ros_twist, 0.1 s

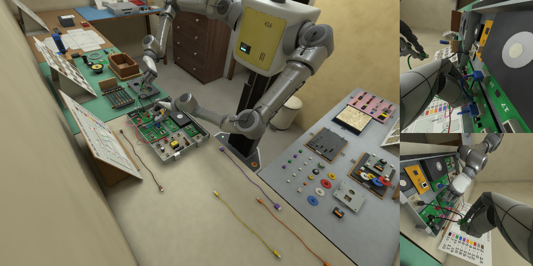R 563 -335 181, 75 5 -66, -3 100 4, 0, tips 17 41 134, 17 66 136, 7 48 68, -12 47 60. L 582 -201 38, 69 -7 -72, -1 99 -10, 7, tips 16 -33 134, 17 -67 136, 7 -47 76, -11 -44 70. Base. Camera 896 491 760, -47 -48 -74, -77 63 7

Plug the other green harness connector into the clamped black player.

right_twist: {linear: {x: 0.000, y: 0.000, z: 0.000}, angular: {x: 0.00, y: 0.00, z: 0.00}}
right_gripper: {position: 0.000}
right_thumb: {thumb_x: 0.000, thumb_y: 0.000, thumb_z: 0.000}
right_index: {index_x: 0.000, index_y: 0.000, index_z: 0.000}
right_middle: {middle_x: 0.000, middle_y: 0.000, middle_z: 0.000}
right_ring: {ring_x: 0.000, ring_y: 0.000, ring_z: 0.000}
left_twist: {linear: {x: 0.000, y: 0.000, z: 0.000}, angular: {x: 0.00, y: 0.00, z: 0.00}}
left_gripper: {position: 0.012}
left_thumb: {thumb_x: 0.000, thumb_y: 0.000, thumb_z: 0.000}
left_index: {index_x: 0.000, index_y: 0.000, index_z: 0.000}
left_middle: {middle_x: 0.000, middle_y: -0.005, middle_z: 0.011}
left_ring: {ring_x: 0.000, ring_y: 0.000, ring_z: 0.000}
cmd_vel: {linear: {x: 0.000, y: 0.000}, angular: {z: 0.00}}
